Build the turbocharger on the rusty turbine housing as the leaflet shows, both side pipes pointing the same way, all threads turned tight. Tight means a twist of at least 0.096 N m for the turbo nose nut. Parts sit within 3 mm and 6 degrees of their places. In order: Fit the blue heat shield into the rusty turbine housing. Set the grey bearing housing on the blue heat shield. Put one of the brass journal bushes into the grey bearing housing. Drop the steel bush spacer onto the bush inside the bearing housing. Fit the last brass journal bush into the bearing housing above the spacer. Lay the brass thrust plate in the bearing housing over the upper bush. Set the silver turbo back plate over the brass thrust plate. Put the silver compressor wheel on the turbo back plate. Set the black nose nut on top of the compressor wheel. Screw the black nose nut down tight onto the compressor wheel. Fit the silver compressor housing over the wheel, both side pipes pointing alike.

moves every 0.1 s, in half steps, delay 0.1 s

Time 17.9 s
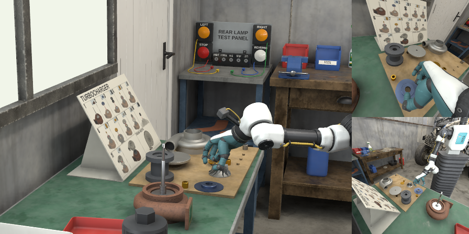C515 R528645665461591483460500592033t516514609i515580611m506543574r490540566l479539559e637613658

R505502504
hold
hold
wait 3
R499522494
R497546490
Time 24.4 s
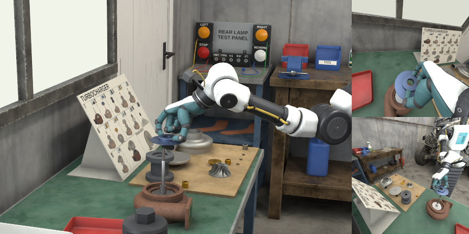C515 R497612621469591472433500574026t516519607i516575608m506545563r490542556l478542551e604598623

R497518495
R503536498
R503550498
R503562498
R502562499
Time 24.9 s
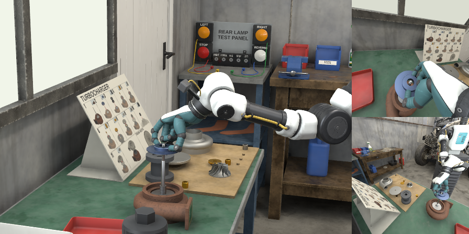C515 R495620619469591472433500574026t516519607i516575608m506545563r490542556l478542551e604598623

R503564501
R503564501
R503562498
R503560498
R503552498
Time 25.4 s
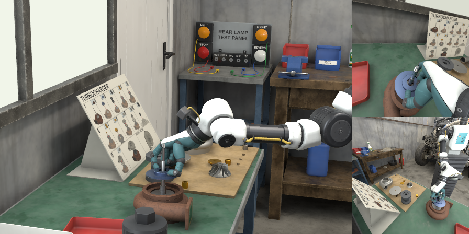C515 R495637619468591472433500574026t516519607i516575608m506545563r490542556l478542551e607600624

R503540501
R503526501
R504518500
R503512498
hold
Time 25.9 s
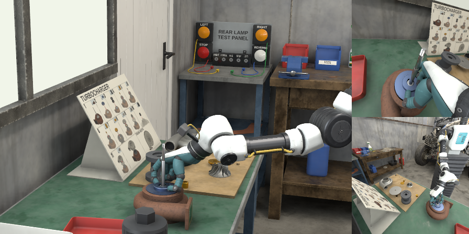C515 R495646620468590472433499574026t516519607i517575607m506545563r490542556l478542551e607600625

hold
Rt501508499i500492499
Rt500503500i500497500
Rt499499500i500501500
Rt499498501i500503502
hold
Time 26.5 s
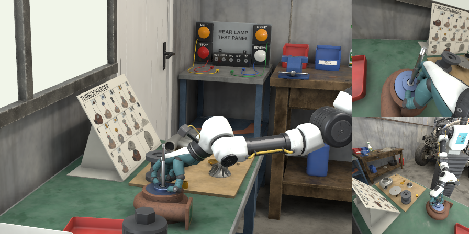C515 R494646619467590472433499574027t516517607i517575606m506545563r490542556l478542551e607600624

Ri499503502
hold
Ri499504502
R504504500i499505502
R504480500t499499500i498505503
R505450501499498498500i498505503
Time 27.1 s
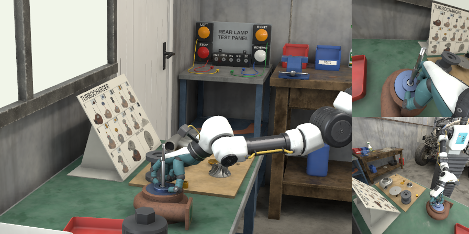C515 R495646619468590472433499574030t515516608i517576607m506545563r490542556l478542551e607600624

R506414506499490498500t500499500i499502501m500500501r500500501l500500501
R512394512500482500500t501500500i500499499m500499506r500500503l501498503
R515382517500476500500m500498507r500499503l500499503
R516384518500474500500m500499507r500498507l501498505
R511396519500476500500m500500506l500499503
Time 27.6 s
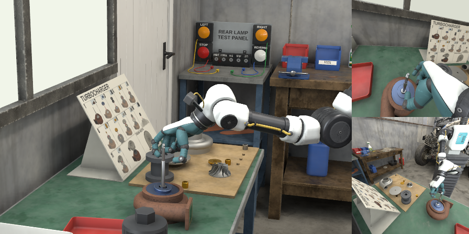C515 R497624622472590468424500565031t515515608i516579608m506543569r490542559l478540554e608601628

R509410515500480500500r500500504
R509432511500484500500r500500502l500500502
R509450506502488499500r500500502
R507472503m500500501
Rl501500501
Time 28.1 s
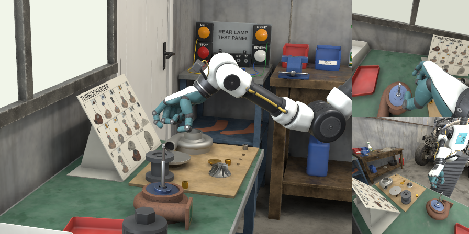C515 R499606626477591465415499553031t516515608i516579608m506543574r490540565l478539558e603599634

Rl501500501
R502496499
Rl500500501
Rt500499501i500501502m500500501
Rt501495507i501506510m499501511
Rt504487514i502516516m499511532
Rt501479514i505523512m499539546
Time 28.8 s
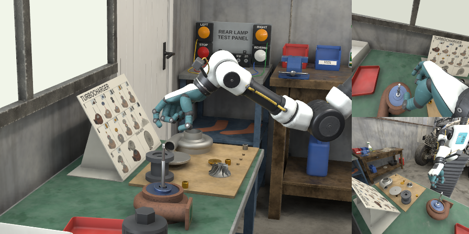C515 R499605626477591465415500553036t516512612i516584615m506543581r490540566l478539559e603599634

Rt497479507i505515506m501559537
Rt500486502m501544518
Rt499494500i504501501m501525502
Rt499498500i503503500m500511500
Rm500508500
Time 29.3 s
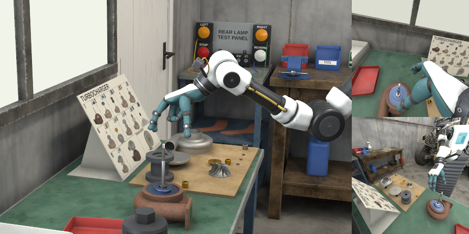C515 R499605626477591465415500553096t516488623i523604625m506600625r490540566l478539559e603599634

hold
Ri499501500m500497500
Ri497502499m499479497
Ri494501499m499452481
Ri493501499m500445458
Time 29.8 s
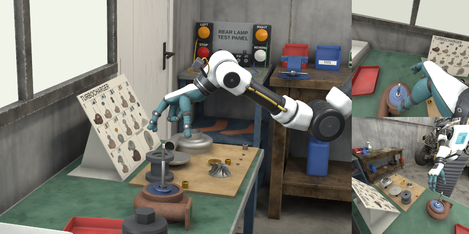C515 R499605626477591465415500553095t515488623i522605624m505592624r490540566l478539559e603599634

Rm501462455
hold
hold
Rm500500496
Rt500502501i499498501
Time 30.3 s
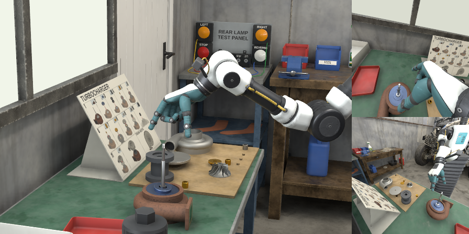C515 R499605626477591465415500553072t515488623i516606623m506543576r490540566l478539559e603599634

R502502496500502500500
R501514495501504502500i500495502
R500524493501506502500t500504501i500497501
R500528493501508502500t500510502i500492502m500500498r500500498l501500499
R499526491501508502500t500504501i500498501m500500499r501500500l501500500
